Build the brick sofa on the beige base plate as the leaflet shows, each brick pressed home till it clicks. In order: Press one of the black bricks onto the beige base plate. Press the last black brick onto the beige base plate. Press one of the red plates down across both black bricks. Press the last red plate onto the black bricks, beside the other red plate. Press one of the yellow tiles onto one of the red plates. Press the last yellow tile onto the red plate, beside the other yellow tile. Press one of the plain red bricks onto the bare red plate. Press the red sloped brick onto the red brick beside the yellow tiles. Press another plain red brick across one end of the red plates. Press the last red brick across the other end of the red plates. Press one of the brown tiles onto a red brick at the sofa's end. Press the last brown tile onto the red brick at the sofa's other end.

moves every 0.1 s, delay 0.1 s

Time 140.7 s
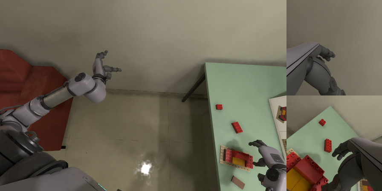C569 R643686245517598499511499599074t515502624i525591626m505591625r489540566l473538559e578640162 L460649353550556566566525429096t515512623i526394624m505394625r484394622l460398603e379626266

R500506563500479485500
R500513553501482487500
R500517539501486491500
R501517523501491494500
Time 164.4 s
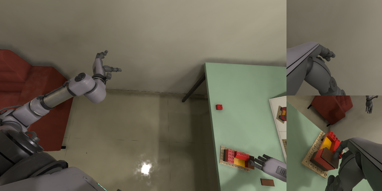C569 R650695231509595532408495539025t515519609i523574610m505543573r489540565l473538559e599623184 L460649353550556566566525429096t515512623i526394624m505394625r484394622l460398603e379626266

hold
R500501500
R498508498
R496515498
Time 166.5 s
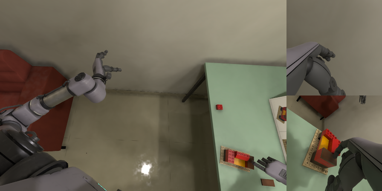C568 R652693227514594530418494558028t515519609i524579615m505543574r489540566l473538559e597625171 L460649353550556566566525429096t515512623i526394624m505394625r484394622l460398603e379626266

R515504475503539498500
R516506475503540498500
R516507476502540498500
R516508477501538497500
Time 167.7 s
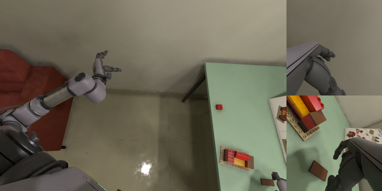C569 R667698206540592499520492598025t515519609i523574610m505543574r489540566l473538559e584625138 L460649353550556566566525429096t515512623i526394624m505394625r484394622l460398603e379626266

R500511500500499500500
R499522501
R499527502
R499526501
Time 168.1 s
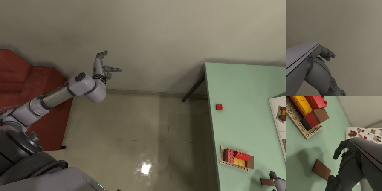C569 R667702206540592499519492598025t515519609i523574610m505543574r489540566l473538559e583628140 L460649353550556566566525429096t515512623i526394624m505394625r484394622l460398603e379626266

R500520500
R500514500
R500507500
hold
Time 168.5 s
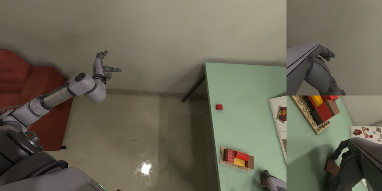C569 R667711206540592500519492598025t515519608i523574610m505543574r489540566l473538559e581632147 L460649353550556566566525429096t515512623i526394624m505394625r484394622l460398603e379626266

hold
R499502500500500500500t500501501i500498500
Rt500505500i499495500
hold
Ri500495500
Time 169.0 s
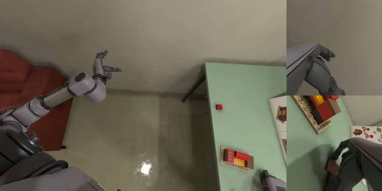C569 R667711206540592499519492598021t515521608i523571609m505543574r489540566l473538559e581633147 L460650353550556566566525429096t515512623i526394624m505394625r484394622l460398603e379626266

Rt501502500i500495500
R499502499i500495500
Rt500502501i499496501
Rt500499500i500499500
Rt501502500i500498499m500500497r500500497l500500498
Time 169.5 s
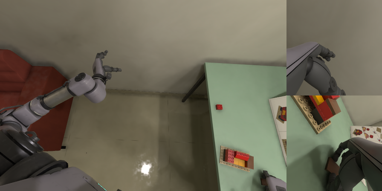C569 R667711206540591500519492598016t515524608i523566610m505543574r489540566l473538559e581633147 L460649353550556566566525429096t515512623i526394624m505394625r484394622l460398603e379626266

Rt501502499
R499501499t501504500i500496499m500500497r500500497l500500497
R499496499m500500497r500500497
R499491499m500500497l500500498
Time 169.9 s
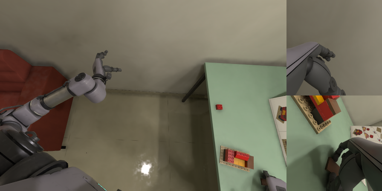C569 R667711206540592499519492598015t515525608i523566609m505543571r489540563l473538557e581633147 L460649353550556566566525429096t515512623i526394624m505394625r484394622l460398603e379626266

R500484500m500500497r500500497l500500498
R500480500i500498500m500500497r500501498
R500481500l500501499
R500485499t500502499r500501500
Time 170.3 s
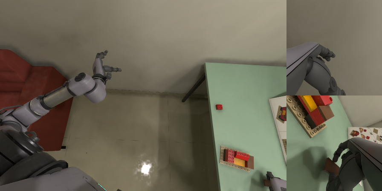C569 R667704206540592499519492598015t515525609i523565610m505543567r488541559l473538555e582630143 L460649353550556566566525429096t515512623i526394624m505394625r484394622l460398603e379626266

R500492500i500497499m500500501r500500501
hold
hold
hold
R494493504500495500500
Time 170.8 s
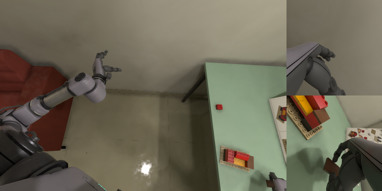C569 R667701206540592499519492598015t515525608i523565610m505543568r488541560l473539554e583627140 L460649353550556566566525429096t515512623i526394624m505394625r484394622l460398603e379626266

R486486509500488500500
R474482515500478501500
R463483521500470502500
R456483526500464503500
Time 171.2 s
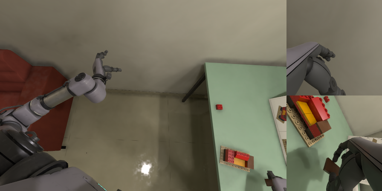C569 R661696210540592506503492600015t515525608i523565610m505543568r488541560l473539554e585622136 L460649353550556566566525429096t515512623i526394624m505394625r484394622l460398603e379626266

R452485529499461503500t500502499
R452486531499460503500t500504499i500495498m500501499r500500499
R452489530499460504500r500501499l500500499
R453493530499461504500i500494498m500501498r500501498
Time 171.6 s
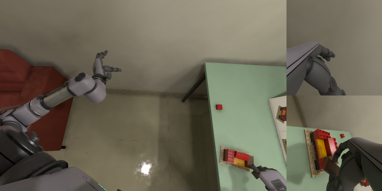C569 R641690222529593523451494587015t515525608i523565610m505544568r488541560l473539554e590617136 L460649353550556566566525429096t515512623i526394624m505394625r484394622l460398603e379626266

R456497529499464503500t501505498m500500498l500501498
R462502525499469502500
R470508520499475501500m500500499r500500499
R483513512499484501500
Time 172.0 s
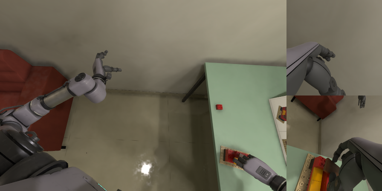C569 R623689233511594532415492552015t515525609i523565610m505544565r488542558l472540552e587629149 L460649353550556566566525429096t515512623i526394624m505394625r484394622l460398603e379626266

R493514505
R499509500t501504499i500495498
Rt501503499i500496498m500500501r500500501l500500501
R500500500t500503499m500499502r500500502l500499502
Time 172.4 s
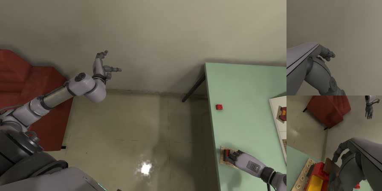C569 R618694236506594533408492539015t515525609i523565610m505545565r488542557l472540552e583635158 L460649353550556566566525429096t515512623i526394624m505394625r484394622l460398603e379626266

hold
Rm500500502r500499502
R501502500
R503503501
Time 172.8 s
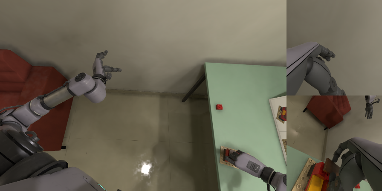C569 R618694236506594533409492540015t515525609i523565610m505544567r488542559l473539554e583635158 L460649353550556566566525429096t515512623i526394624m505394625r484394622l460398603e379626266

R503502501499499500500
R503502500
R502503500
R500503500
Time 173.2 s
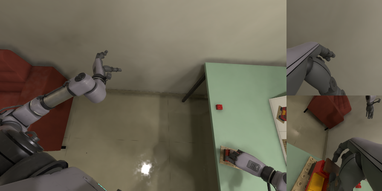C569 R619695237506595532408492539015t515525609i523565610m505544568r488541560l473539554e583636160 L460649353550556566566525429096t515512623i526394624m505394625r484394622l460398603e379626266

R500502500
R500503500
R500503500
R499503500
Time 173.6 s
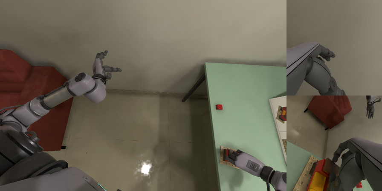C569 R619696237506595532408492539015t515525609i523565610m505544568r488541560l473539554e583636161 L460649353550556566566525429096t515512623i526394624m505394625r484394622l460398603e379626266

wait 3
R500501500t501501499i500498499
Rt501500500i500500501
Rt500499500i500501500
R501499500500501500500
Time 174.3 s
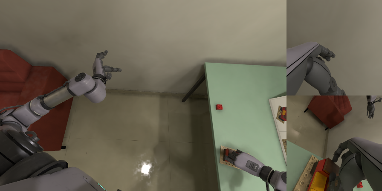C569 R619697237506595532408492539015t515525609i523565610m505544568r488541560l473539554e583636161 L460649353550556566566525429096t515512623i526394624m505394625r484394622l460398603e379626266

R502494500500505500500t500498500i500502500
R505489499500511500500t500498500i500503500m500500501r500500501
R510491496500522500500t500495500i500506500m500499503r500499503l500499503
R514498494500532500500t501495500i501507499m500499505r500499504l500499504
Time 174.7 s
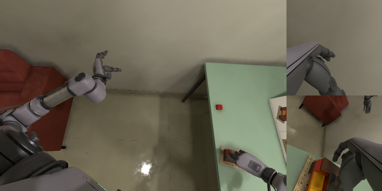C569 R621694236509595531413493549019t515523609i523568610m505544568r489541561l473539554e584635157 L460649353550556566566525429096t515512623i526394624m505394625r484394622l460398603e379626266

R513503495501531500500t501497500r500499504l500499504
R509505497501523500500m500500503
R505504499501512499500
R502502500500504499500r500500501l500500501
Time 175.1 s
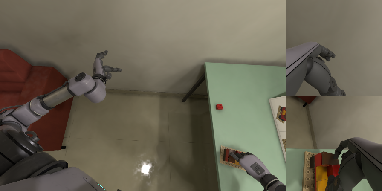C569 R626695234520595525439492579025t516519609i523574609m505543573r489540565l473537559e582632146 L460649353550556566566525429096t515512623i526394624m505394625r484394622l460398603e379626266

Rm500500501
R500500500
hold
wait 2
R500500499
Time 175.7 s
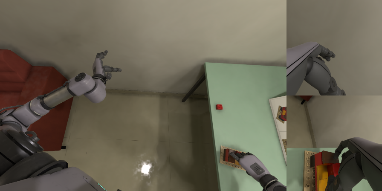C569 R626695234521595525440493579025t516519609i523574609m505543574r489540566l473538559e581632146 L460649353550556566566525429096t515512623i526394624m505394625r484394622l460398603e379626266

hold
hold
hold
R499502500
R497509500
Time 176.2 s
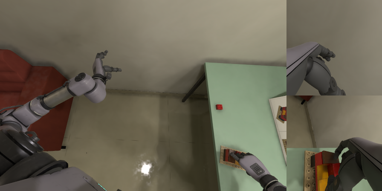C569 R626695234521595525440493579025t516519609i523574609m505543574r489540566l473538559e581631145 L460649353550556566566525429096t515512623i526394624m505394625r484394622l460398603e379626266

R494516499
R494516498
R494514496i500502504
R495513494i500504506
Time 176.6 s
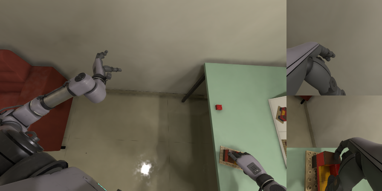C568 R625698235521594526440492579024t516519609i523571605m505543574r489540566l473538559e579634146 L460650353550556566566525429096t515512623i526394624m505394625r484394622l460398603e379626266

R495514494i500505507
R495515494
R494516493i501507508
Ri501508509
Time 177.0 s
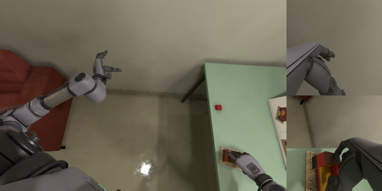C568 R625698235520594526440491579023t516519609i523570605m505543574r489540566l473538559e579634146 L460650353550556566566525429096t515512623i526394624m505394625r484394622l460398603e379626266

Ri501510510
Ri501511510
R495517493i501511510
hold
Ri501511510
R495514494t500499500i501513510
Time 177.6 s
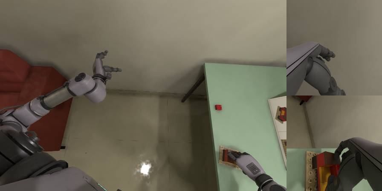C568 R624698235520594527440490579023t516519609i523570606m505543574r489540566l473538559e579634146 L460650353550556566566525429096t515512623i526394624m505394625r484394622l460398603e379626266

R497499497499500499500t500496501i502517510
R499482500500500500500t500492506i502520512
R500465503t500490510i502521511
R502452503t500489513i501511509
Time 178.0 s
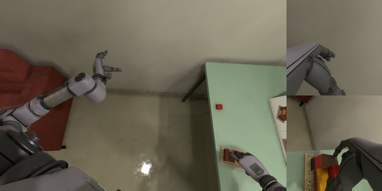C569 R624693235519595526440490579037t516513612i524588617m505543574r489540566l473538559e582631145 L459649353550556566566525429096t515512623i526394624m505394625r484394622l460398603e379626266

R502452500t500491510i500501507
R500460499t500493505i500499504
R499472500
R499481501t500497500
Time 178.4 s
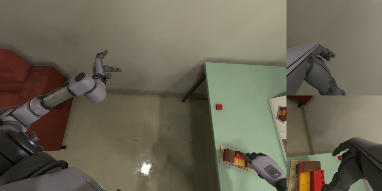C569 R625674235520594526440491579051t515502624i525593625m505543574r489540566l473538559e591616137 L460649353550556566566525429096t515512623i526394624m505394625r484394622l460398603e379626266

R499492500
R499497500
hold
hold
